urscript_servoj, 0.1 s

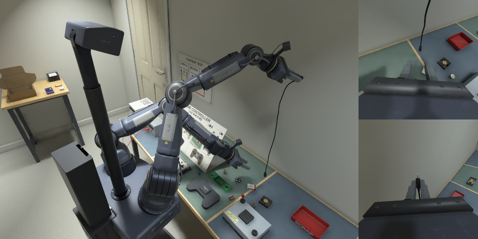R joints -42 51 -114 53 41 54 23, 620 -418 644, 65 -62 -44, -75 -60 -27, 11. L joints -36 80 15 67 -114 20 91, 549 -322 140, 57 -55 -62, -70 -72 0, 34. Torso joints 588. Base. Camera -269 -634 980, 59 59 -56, 70 -72 -2
servoj([-0.7375, 0.8925, -1.9816, 0.9196, 0.7138, 0.9467, 0.4050]) # right
rq_move(230) # right
servoj([-0.6323, 1.3962, 0.2621, 1.1699, -1.9877, 0.3489, 1.5862]) # left
rq_move(176) # left
set_torso([0.588])
set_base([0.000, 0.000, 0.0000])

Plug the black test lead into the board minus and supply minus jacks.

rq_move(255) # right
set_base([0.000, 0.000, -0.0001])
